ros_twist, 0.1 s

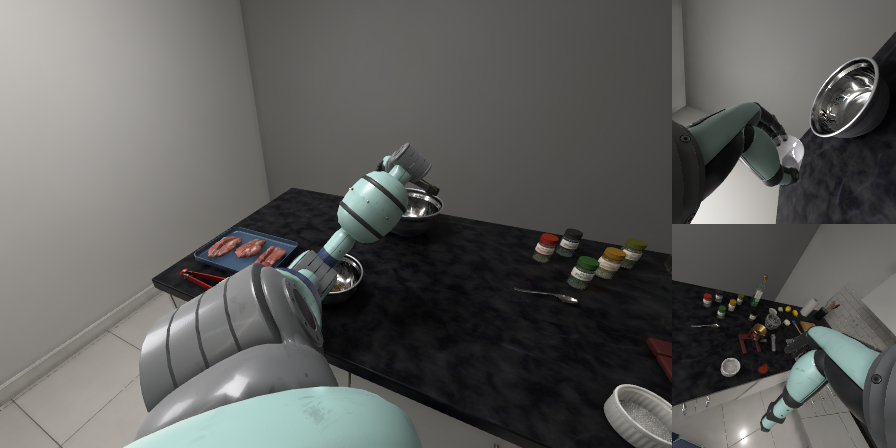R 454 10 500, 0 0 -100, 100 0 0, 96, tips 15 -12 123, 21 106 124, 4 106 125, -13 107 122. L 446 711 232, -19 54 -82, -59 -73 -35, 45, tips 15 -16 124, 21 -76 125, 4 -76 125, -12 -70 121. Camera 81 85 531, 29 81 -50, 94 -35 -1

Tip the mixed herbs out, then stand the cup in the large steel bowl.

right_twist: {linear: {x: 0.000, y: 0.000, z: 0.000}, angular: {x: 0.00, y: 0.00, z: 0.00}}
right_gripper: {position: 0.096}
right_thumb: {thumb_x: 0.000, thumb_y: 0.000, thumb_z: 0.000}
right_index: {index_x: 0.000, index_y: 0.000, index_z: 0.000}
right_middle: {middle_x: 0.000, middle_y: 0.000, middle_z: 0.000}
right_ring: {ring_x: 0.000, ring_y: 0.000, ring_z: 0.000}
left_twist: {linear: {x: 0.093, y: 0.056, z: 0.012}, angular: {x: -0.39, y: -0.54, z: 0.17}}
left_gripper: {position: 0.031}
left_thumb: {thumb_x: 0.000, thumb_y: 0.000, thumb_z: 0.000}
left_index: {index_x: 0.000, index_y: 0.000, index_z: 0.000}
left_middle: {middle_x: 0.000, middle_y: 0.000, middle_z: 0.000}
left_ring: {ring_x: 0.000, ring_y: 0.000, ring_z: 0.000}
